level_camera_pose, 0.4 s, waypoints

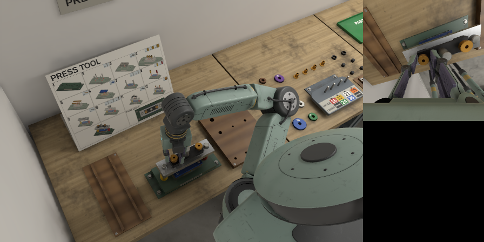R 35 927 508, 1 100 0, 98 -1 20, 30. Base. Camera 1931, 5 82 57, 100 -6 0
R509732377501600500598499520030 B500500500

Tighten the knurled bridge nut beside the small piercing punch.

R509732377501600499549500587030 B499500500
